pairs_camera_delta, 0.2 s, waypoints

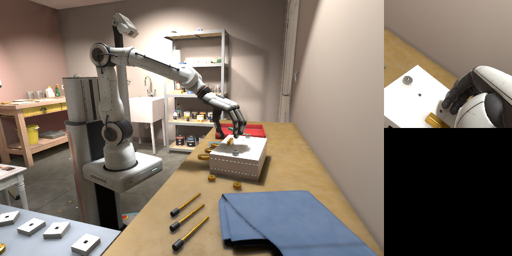R 165 23 933, 17 97 18, 92 -9 -38, 45, tips 21 31 177, 30 98 178, 6 97 178, -18 98 173, -39 101 155. Base. Camera 385, -2 -97 -24

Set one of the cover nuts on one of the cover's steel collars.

position x=+0 y=-3 z=-1 grip=-4 thumb thumb_x=+1 thumb_y=+4 thumb_z=-1 index index_x=+0 index_y=-1 index_z=+0 middle middle_x=+0 middle_y=+0 middle_z=+0 ring ring_x=+0 ring_y=+0 ring_z=+0 little little_x=-1 little_y=+0 little_z=+0 | base forward=+0 left=+0 turn_left=+0.0
